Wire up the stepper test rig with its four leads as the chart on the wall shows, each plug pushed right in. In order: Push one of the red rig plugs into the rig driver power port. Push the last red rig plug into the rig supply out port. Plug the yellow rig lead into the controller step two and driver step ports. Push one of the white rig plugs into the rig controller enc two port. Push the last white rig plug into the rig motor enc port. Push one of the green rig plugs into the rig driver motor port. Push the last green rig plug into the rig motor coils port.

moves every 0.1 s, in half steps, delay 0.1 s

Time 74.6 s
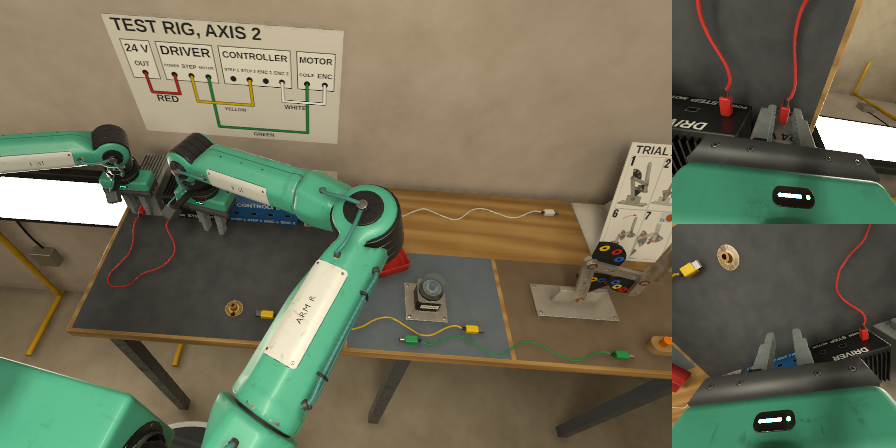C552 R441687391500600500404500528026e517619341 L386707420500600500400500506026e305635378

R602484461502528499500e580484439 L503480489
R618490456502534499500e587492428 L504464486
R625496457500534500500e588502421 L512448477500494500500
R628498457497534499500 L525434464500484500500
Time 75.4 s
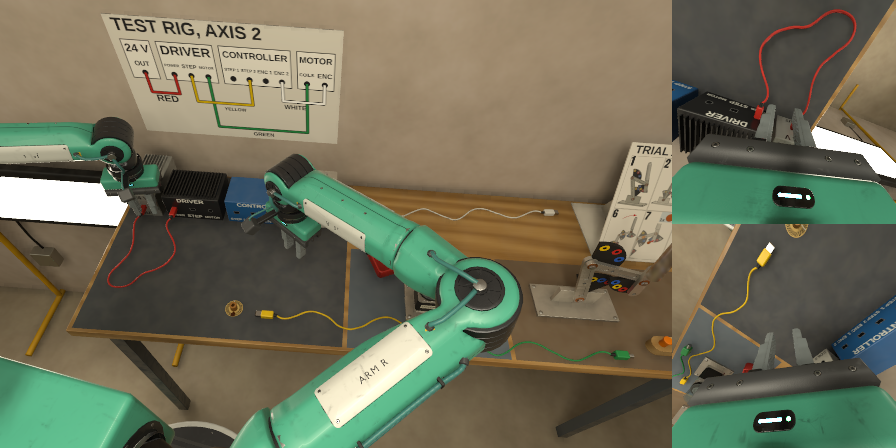C552 R486684375500600500426500567026e550618309 L397693408499600500401499485026e309627379

R625498457499536498500e548512404 L603498423499442498500
R624498455499536498500e542518406 L603498423502442499500
R624498455499534498500e535524410 L601500422502442499500
R625498457499534498500e528524414 L602498421502442499500
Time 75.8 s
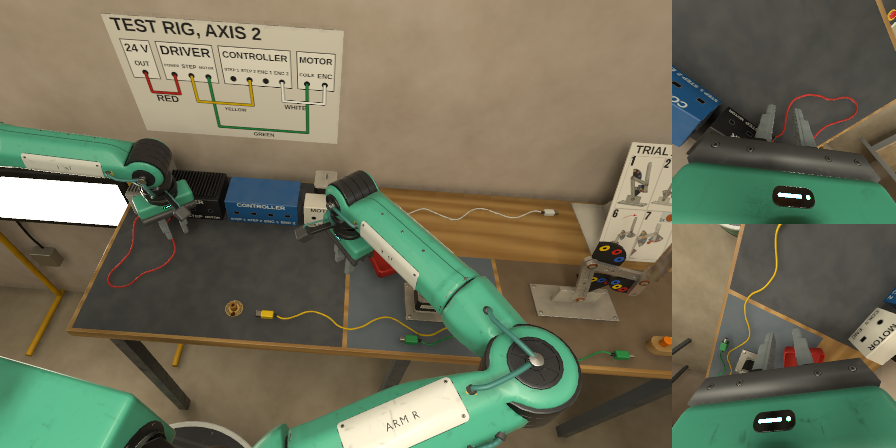C552 R512684366500600500445500584026e561622287 L418692392499600500416499446026e327624384

R624498458499536498500e523526417 L602498424501442497500
R622498459499536498500e516524425 L600498425501442497500
R624498458499534498500e512524430 L600498425499440498500
R624498458501534497500e508522442 L598498426500442500500
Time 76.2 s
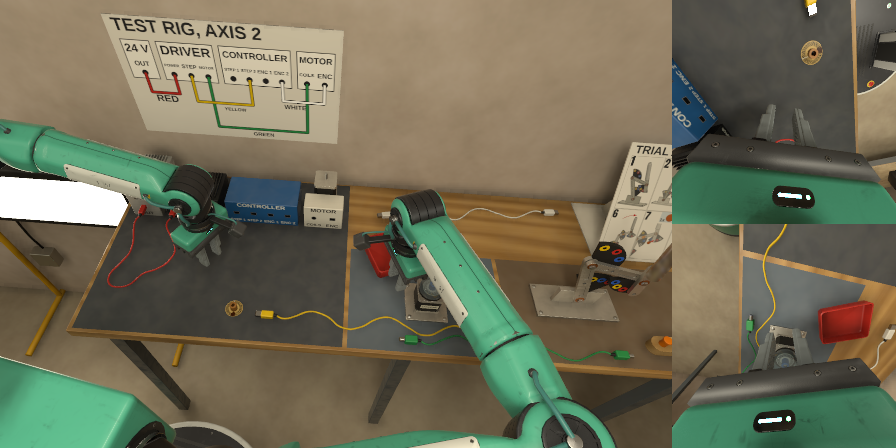C552 R543685356500600500471500596026e566627269 L443692373499600500450500413026e349621386

R624498458501536497500e505520446 L598504426502446499500
R619502458499534498500 L590512428502452499500
R608516462499528498500 L577524438501464497500
R595532465499522498500 L563534449499476498500
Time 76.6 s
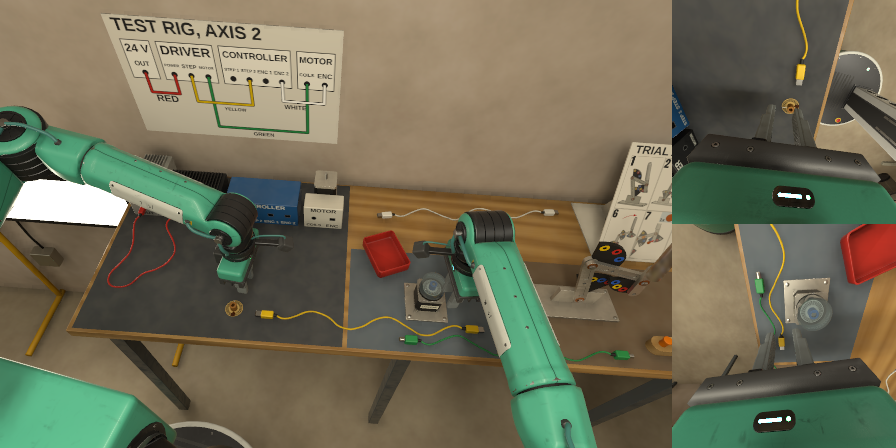C552 R566685349500600500493500600026e568632256 L461693359499600500482500402026e373620382

R573550474501514497500 L541534467499488498500e555518484
R555560479501508497500 L523526480
R534552487 L507514491
R518538492
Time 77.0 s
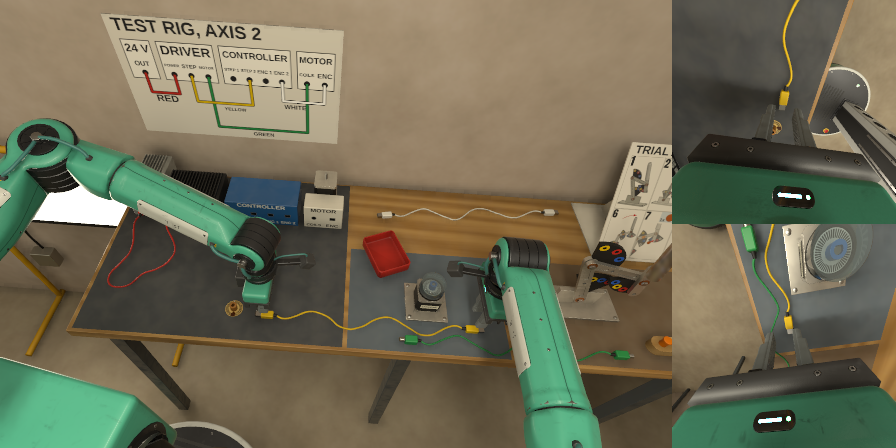C552 R584697342500600500506500600026e568636251 L472701351499600499494499400026e385623378

R505518497
hold
R497496499500502500500
hold
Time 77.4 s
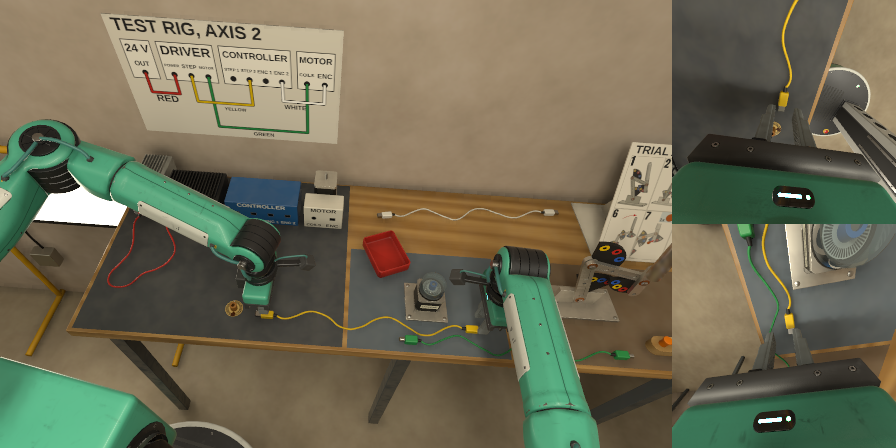C552 R586701342501600500505500600026e568637251 L472701351500600499493499400026e385624378

hold
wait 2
R496496498
R495496499 L495498499
hold
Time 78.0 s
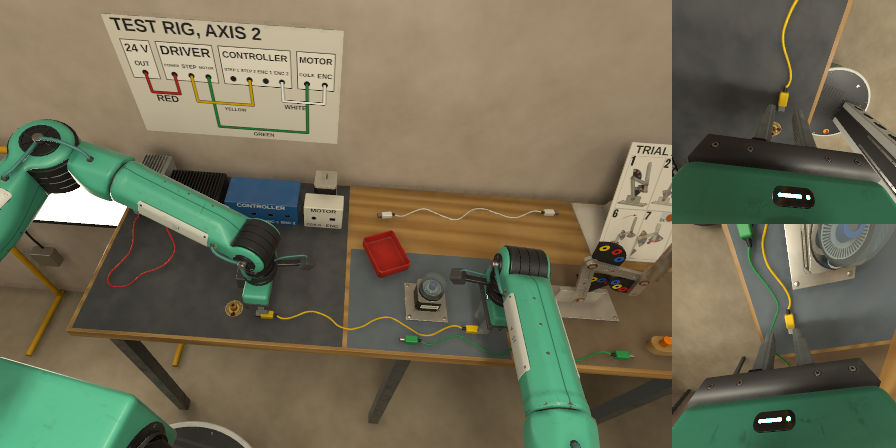C552 R585701342500600499506501600026e568637251 L472701351500600499493499400026e385624378

hold
L497498499
R497498499
R497504502503500501500 L499504498
R496516505509500499500 L501518497502500499500
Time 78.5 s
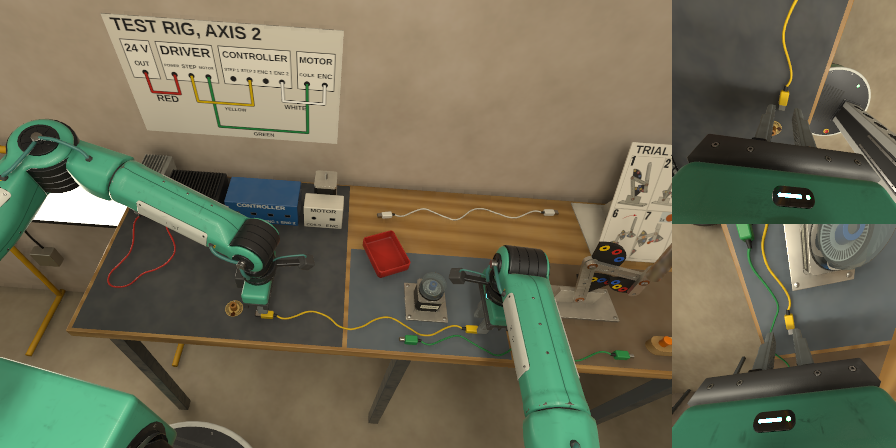C552 R585701342500600500506500600026e568637251 L471701352500600499493499400026e385623378

R495530508515500498500 L501534497
R494544510522500498500 L502546499
R494548510521498499500 L502550499
R496544505513498499500 L499544498
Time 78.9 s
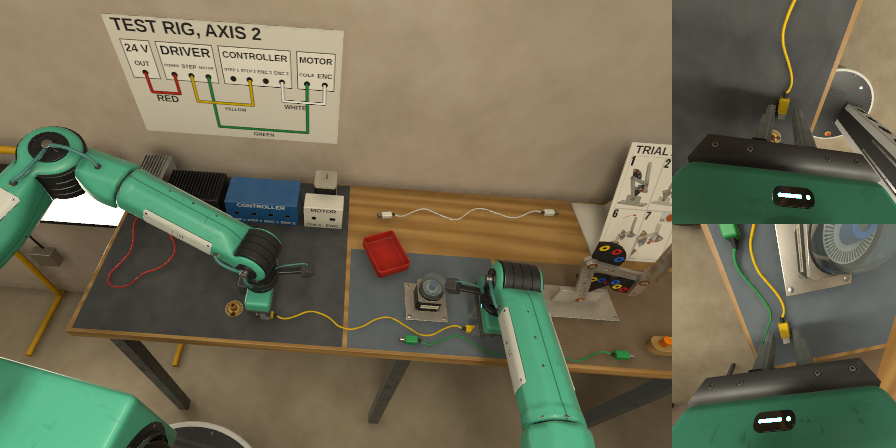C552 R585707344501600510506490599026e568638248 L472708351500600500493500400026e386627378

R497532499 L498532497
R496522498 L499524498502502499500
R498514497 L499512498
hold
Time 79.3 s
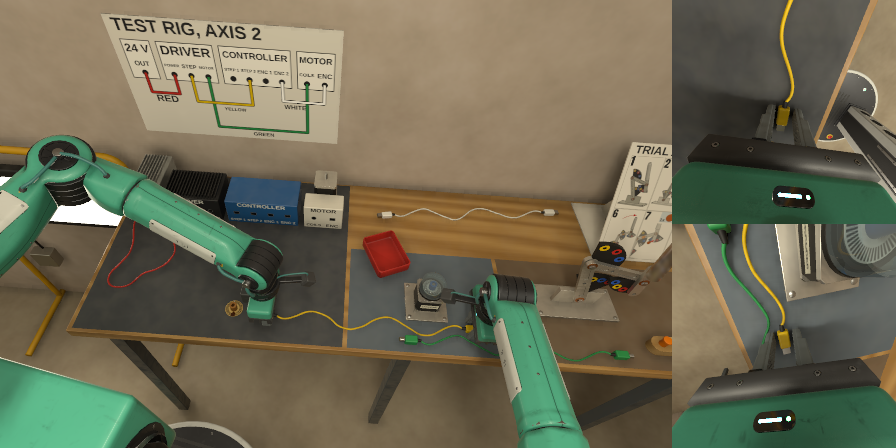C552 R584714345501599515505484599026e567640247 L472716351500600501493501400026e388632378

R499514498500502500492 L497504499500500500492
hold
hold
R499508498500500500500
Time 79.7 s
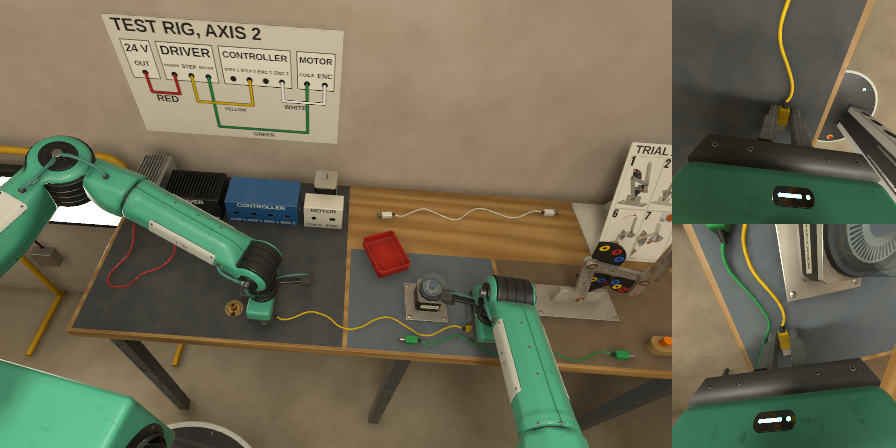C552 R584714345501599515506485599018e567640247 L472716351501600500492500400018e388632378

R499508498500500500491 L499504503501498502482
R499508498500500500491
R498508501502500499492
R498508501502500499492
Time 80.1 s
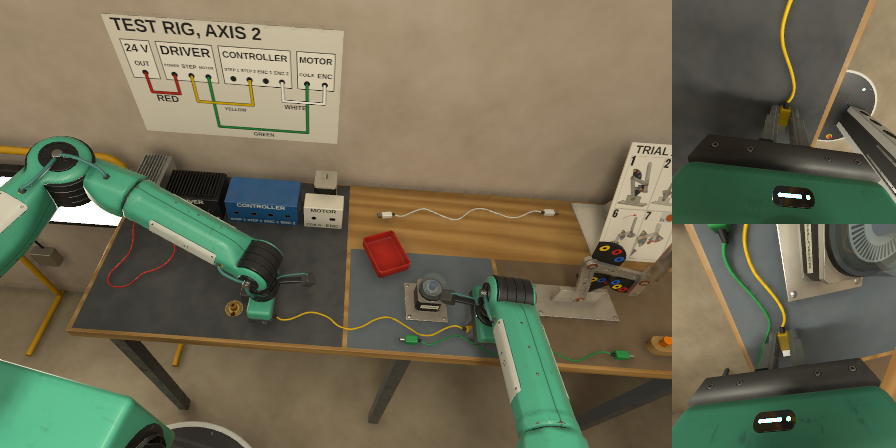C552 R584714345501599515506485599015e567640247 L472716351500600500493500400015e388632378

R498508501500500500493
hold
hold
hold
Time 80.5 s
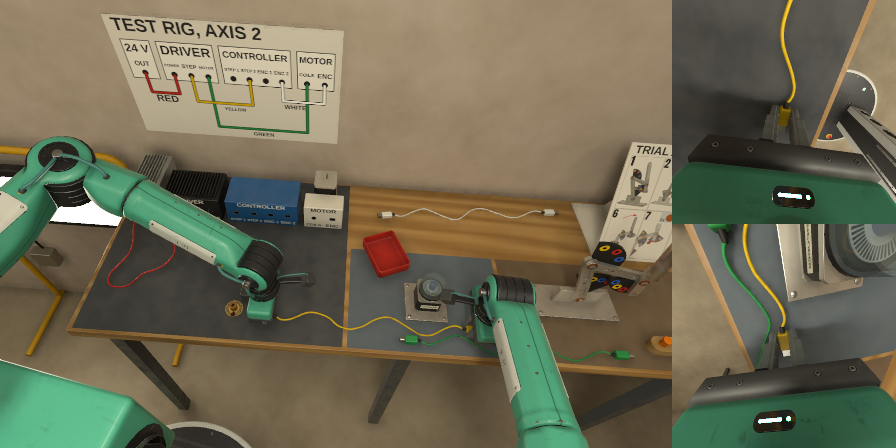C552 R584714345501599514506485599015e568640248 L472716351500600500493500400015e388632378

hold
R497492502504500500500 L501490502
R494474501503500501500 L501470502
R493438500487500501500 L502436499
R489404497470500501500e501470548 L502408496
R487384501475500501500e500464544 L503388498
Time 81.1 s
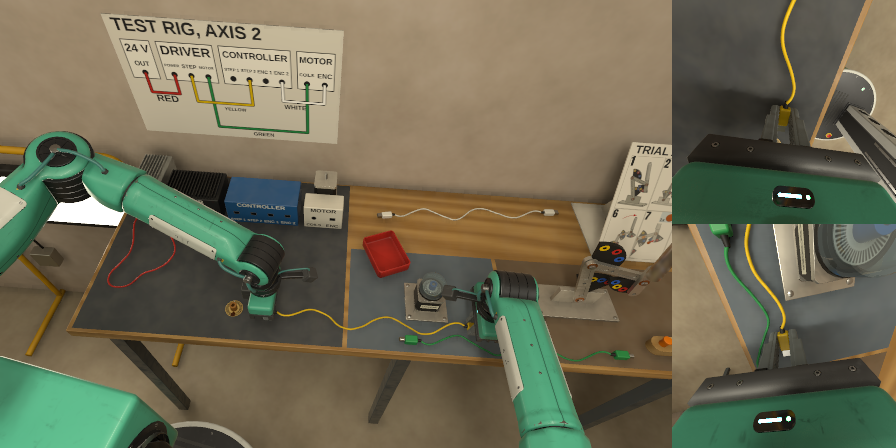C552 R584709345501599512506488599016e568639248 L473709351500600501493501400015e387628378

R488374503487500501500 L504378500
R486386499 L499388498
R481402499 L490404499
R469436502 L476438503500502500500
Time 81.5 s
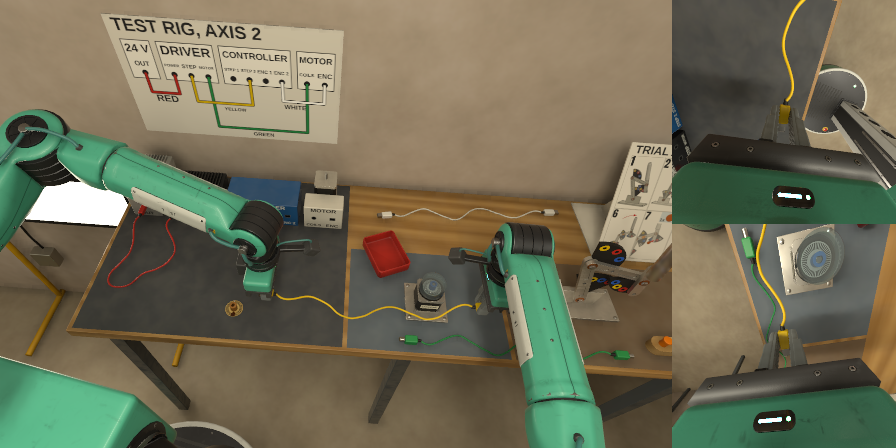C552 R582685345500600501506499600015e568634253 L474686351500600501493501400015e385616376

R456468507500496500500 L463472508500504500500
R432490522500488500500 L440492521500512500500
R409496535500478500500e498480536 L420496533500520500500e425498523
R391498543500472500500 L405498544498526501500e412504524
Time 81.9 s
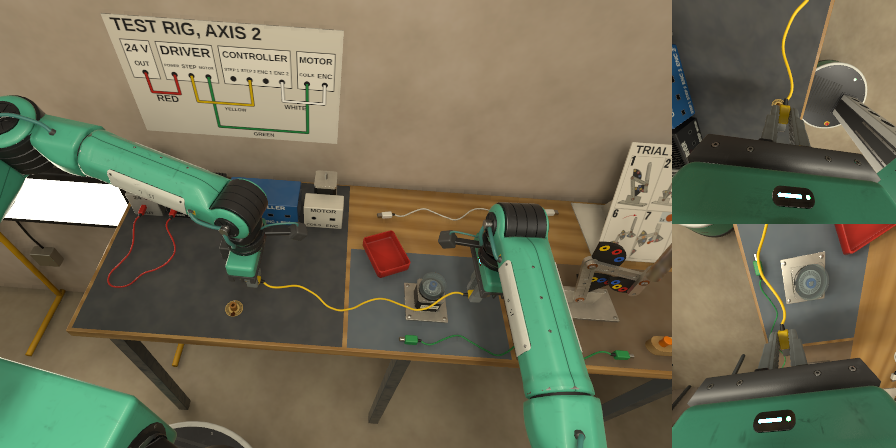C552 R573677347500600501502499600015e567632255 L466677354500600501489501401015e376612378

R382496548500470500500 L401500549498530501500e404510522
R379498550501468502500 L399500553498532501500
R380498552501466502500 L400498552500534500500
R382500551501466502500e482470580 L402498551500534500500
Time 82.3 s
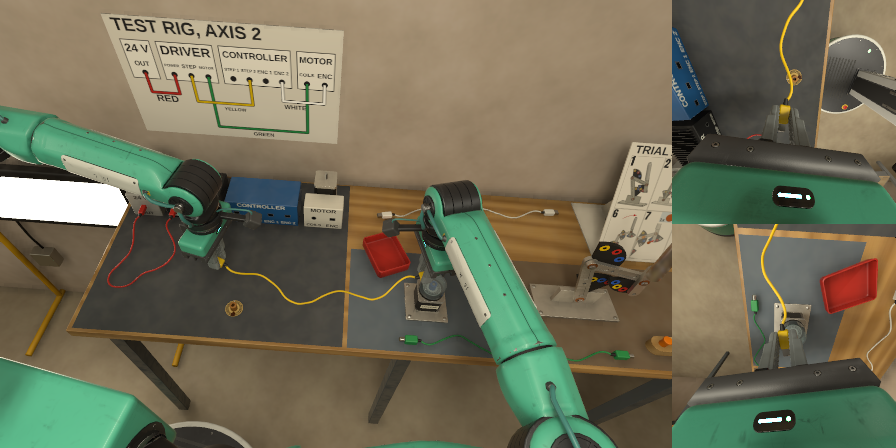C552 R549677358501600500480500598015e566626266 L446677364500600500468500405015e355613383

R380500552501466502500 L405500551501534502500
R381502549501464502500 L416504550501534502500
R378506549500460500500 L428508547500538500500
R380512548500458500500 L443514545498542501500
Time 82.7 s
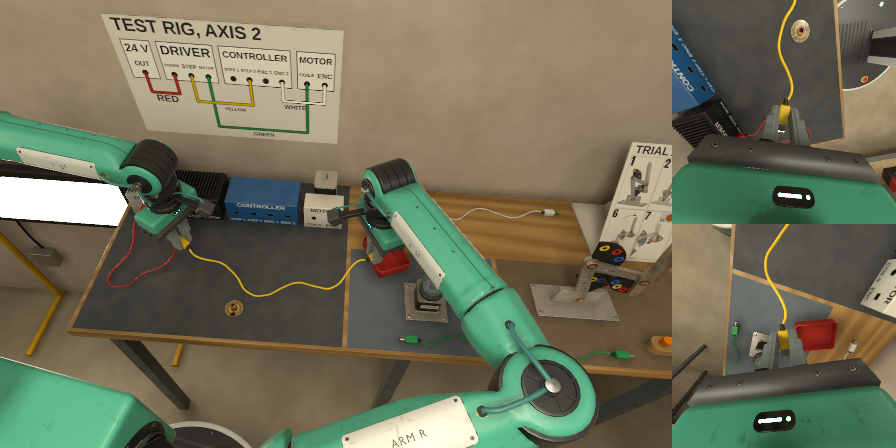C552 R527677367500600500459500591015e562621284 L429677374501600501448501415015e334617384

R380516545501456502500e455486596 L457518541499546503500
R381522542501452502500e449490595 L476522538501548502500
R382526539501448502500e445498595 L492526535500550500500e495520503
R381532538501446502500e439508594 L505532532500554500500e509522507
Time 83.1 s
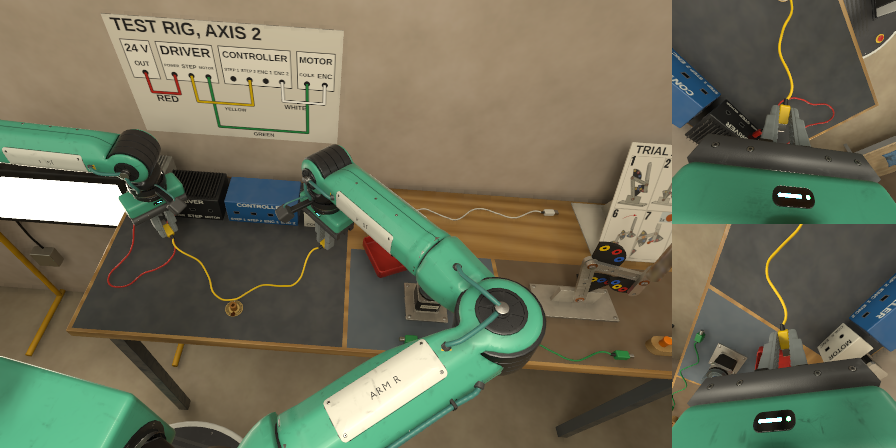C552 R499681379500600500429500570015e553618304 L418682385500600500421500439015e325622383

R382534539501444502500e434514592 L511534531500556500500e512526509
R388540538501446502500e432520589 L509540532500552500500e513532506
R398544539501452502500 L504544535500548500500e509532507
R411552538500460500500 L497552534500542500500e503534505
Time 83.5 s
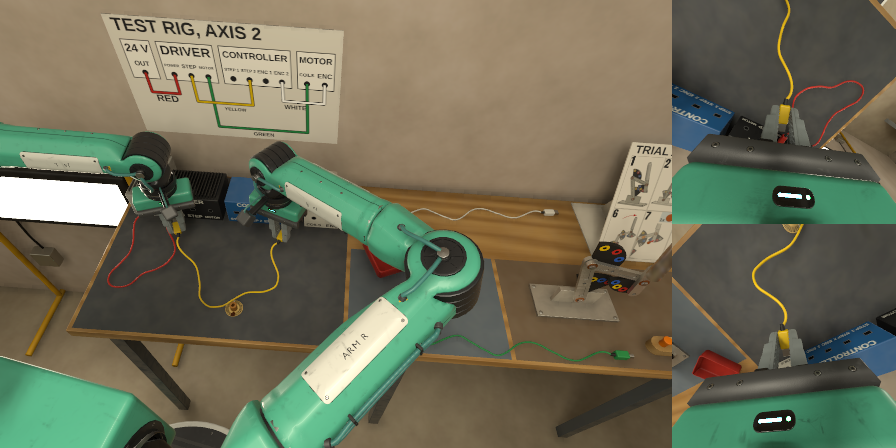C552 R475689388500600500407500537015e540620323 L420689392500600500404500474015e327627385

R428554540502468499500 L488554535501534497500
R443554541503474501500 L485554537502526499500
R459546540503480501500 L486548539500518500500
R476534538501488502500 L491534536500512500500
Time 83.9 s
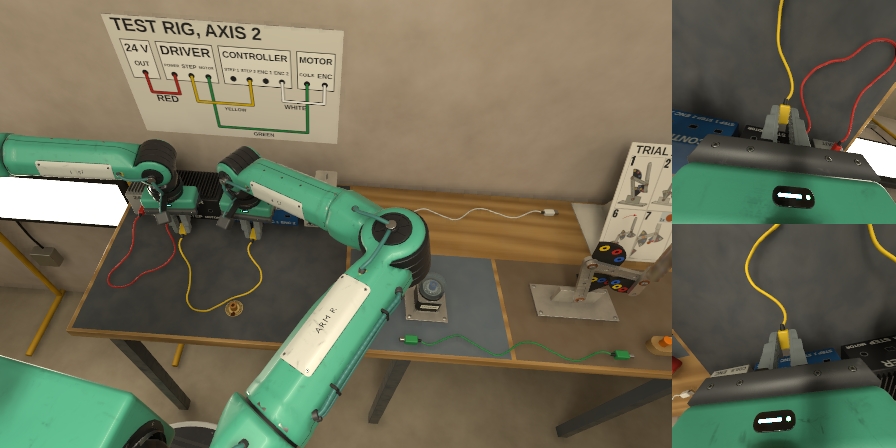C552 R460699396500600500401500514015e526626337 L418699399501600500400501498015e326634385

R490522534500494500500 L495520535500506500500
R498510532 L499508531
R501504525502498499500 L501504525
R502500515 L502502515
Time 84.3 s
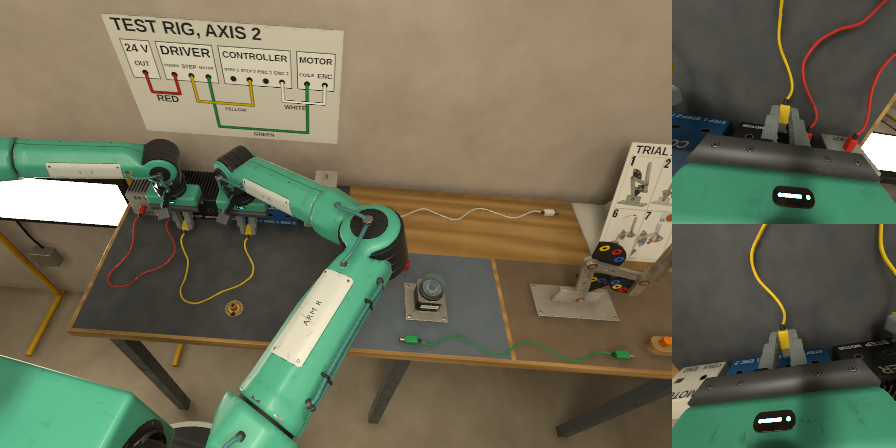C552 R455706404500600499400500506015e520631342 L416706408500600499400500505015e327637386

L500498504502500499500
hold
hold
hold
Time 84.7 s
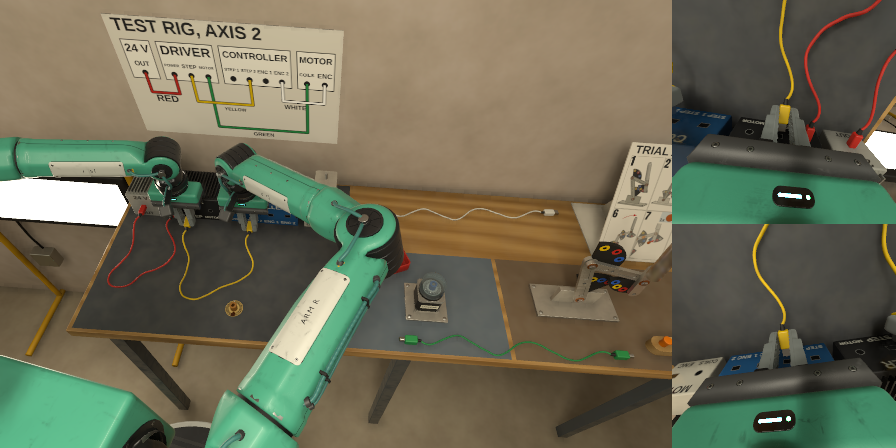C552 R455706407500600500400500505015e519631342 L417707411501600500400501506015e327638386

hold
R503500498 L502500499
hold
L502498496
R501498497
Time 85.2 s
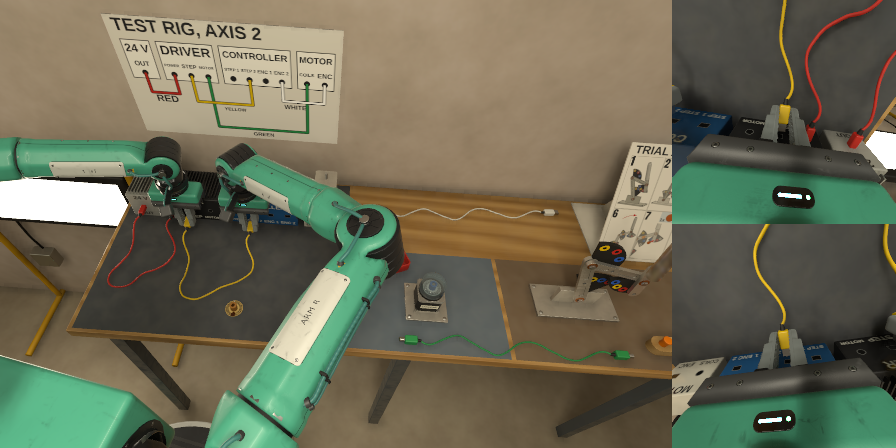C552 R456706407500600500400500505015e519631342 L417707411501600500400501505015e327638386

hold
hold
L499500498
L499504494
L499508491
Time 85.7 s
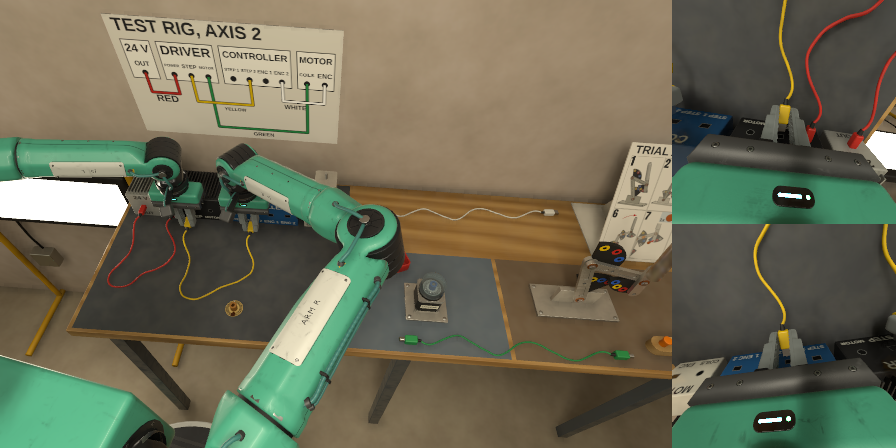C552 R456706407500600500400500505015e519631342 L417707410501600500400501506015e328638386

L499508491499502503500
L499508491
L499506491
L499508491
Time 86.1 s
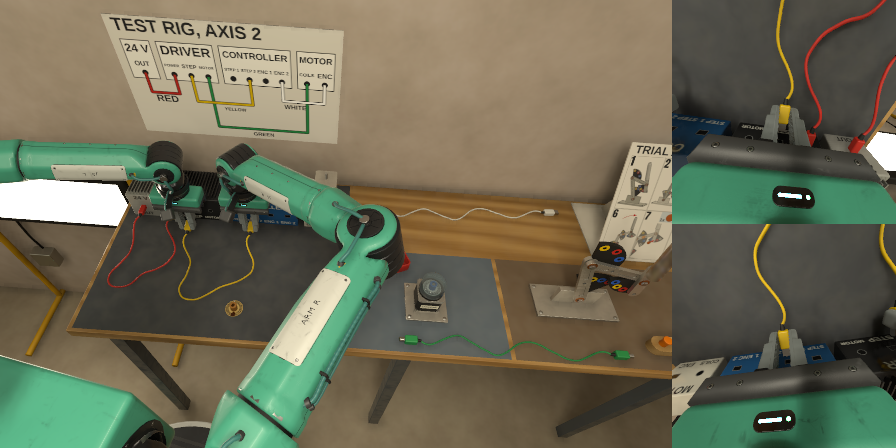C552 R456706407500600500400500505015e519631342 L417709409500600500400500506015e328639386

L499508494
L500510496
L500508496
L500510496
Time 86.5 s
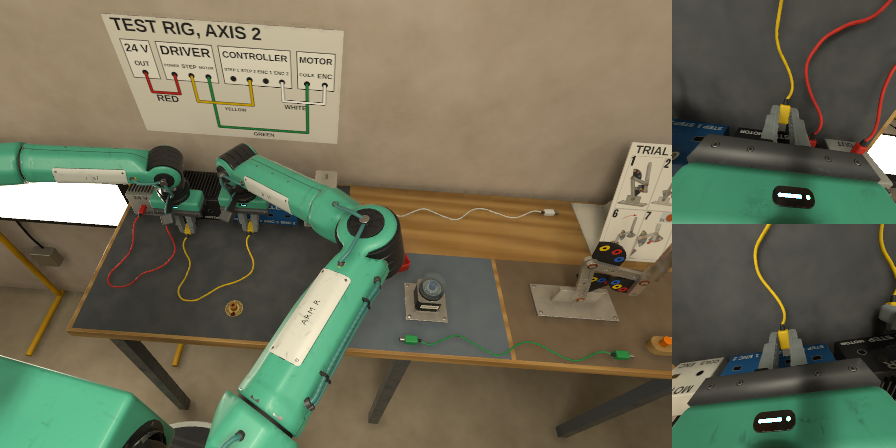C552 R456706407500600500400500505015e519631342 L417711408500600500400500506015e328640386

L501510497
L501510497
L501510497
L499510498
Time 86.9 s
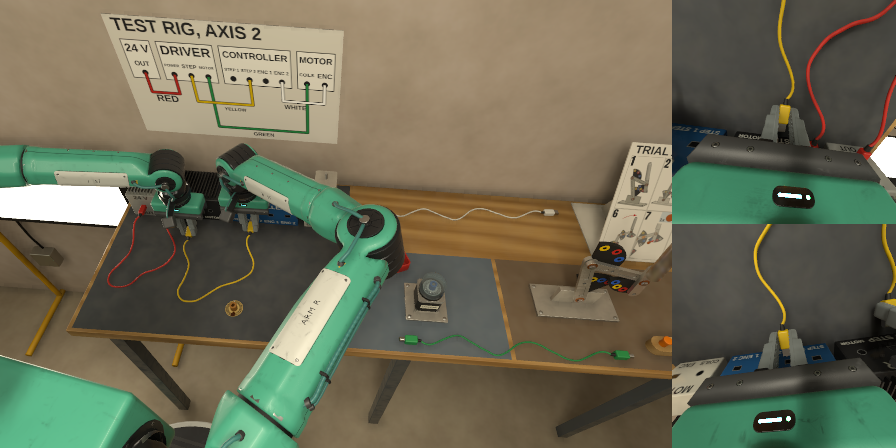C552 R456706407500600500400500505015e519631342 L417714408499600500400500506015e328641386

L499498498
hold
hold
hold
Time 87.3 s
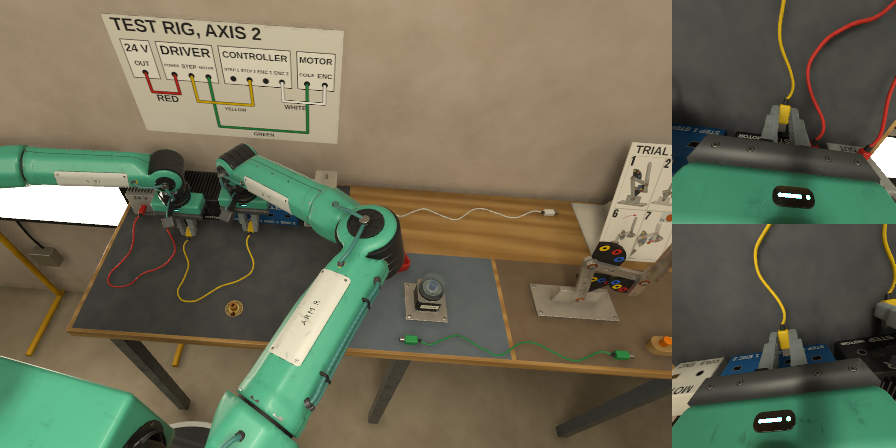C552 R456706407500600500400500505015e519632342 L417713408500600500400500506015e328641386

hold
hold
L501498497500500500510
L500500496500500500505
hold
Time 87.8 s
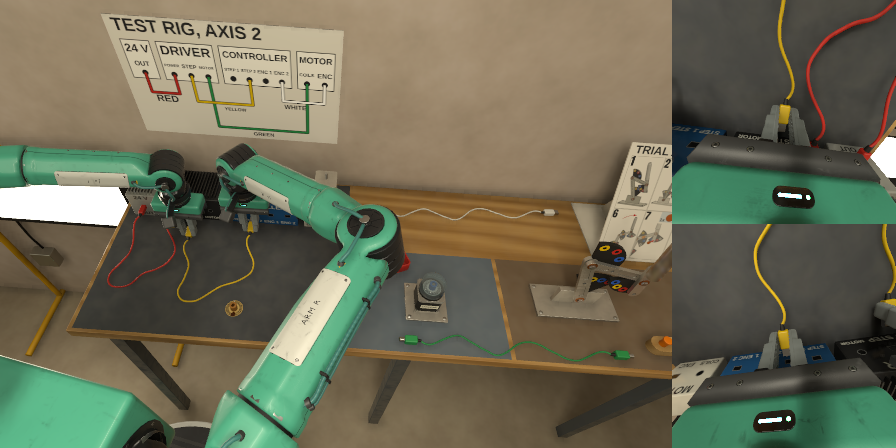C552 R456706407500600500400500505015e519631342 L417713408499600500400500506021e328641386

hold
L500500500
L500502500
L499506498
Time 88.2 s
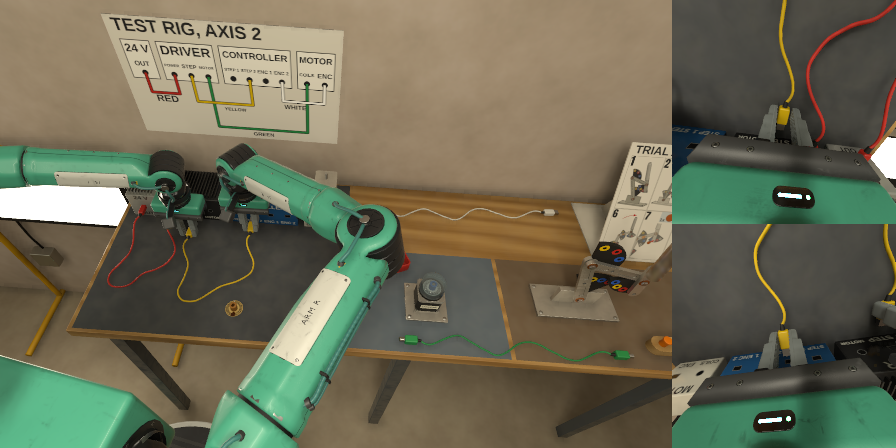C552 R456706407500600500400500505015e519631342 L417714408500600500400500506020e328641386

L501508497
L501506497
hold
L499498498
